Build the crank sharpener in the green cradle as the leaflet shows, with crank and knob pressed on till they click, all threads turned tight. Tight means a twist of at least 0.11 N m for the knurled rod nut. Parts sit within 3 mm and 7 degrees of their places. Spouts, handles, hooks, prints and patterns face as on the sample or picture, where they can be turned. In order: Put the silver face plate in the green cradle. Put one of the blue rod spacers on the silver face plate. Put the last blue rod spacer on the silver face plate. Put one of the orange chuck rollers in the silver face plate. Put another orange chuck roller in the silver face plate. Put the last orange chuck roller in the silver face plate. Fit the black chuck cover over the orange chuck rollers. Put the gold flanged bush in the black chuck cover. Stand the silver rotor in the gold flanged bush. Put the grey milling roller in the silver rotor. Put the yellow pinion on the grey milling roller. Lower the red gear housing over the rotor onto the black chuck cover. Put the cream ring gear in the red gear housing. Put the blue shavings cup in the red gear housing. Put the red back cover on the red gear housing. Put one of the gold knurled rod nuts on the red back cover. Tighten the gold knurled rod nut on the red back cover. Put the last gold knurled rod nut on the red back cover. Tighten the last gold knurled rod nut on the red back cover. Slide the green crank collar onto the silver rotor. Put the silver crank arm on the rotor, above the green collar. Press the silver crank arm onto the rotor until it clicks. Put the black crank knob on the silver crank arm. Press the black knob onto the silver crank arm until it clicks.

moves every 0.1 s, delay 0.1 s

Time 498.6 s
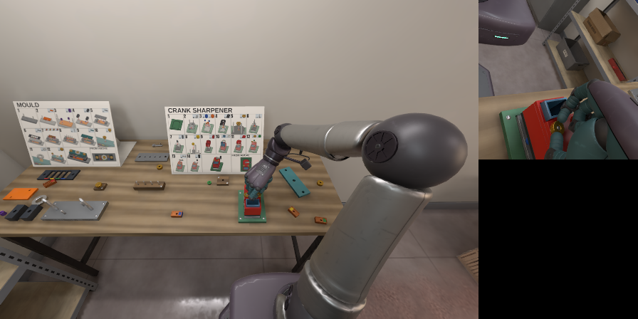C545 R514636339492600497422492437006t517532605i518561607m507544571r490540563l479540557e553539291 E500545

R502500500493577498500m500500497r500500497l501501498
R502500500493577498500i501491496m500500497r500500497l500500498
R502500499494574498500
R502500499496554499500m500500497r500501497l500500498
R501500499498532499500
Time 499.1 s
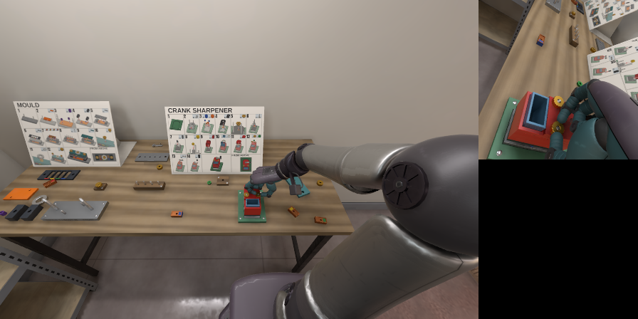C545 R515636340491600496406493534005t517532606i518561608m507544567r491540559l479540553e544531270 E500545

hold
Rm500501498r499501499l500501499
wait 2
Rr500501499l500501499
R500500499500498500500t501506497i501493497
R500500499501489501500t500502499i500498499
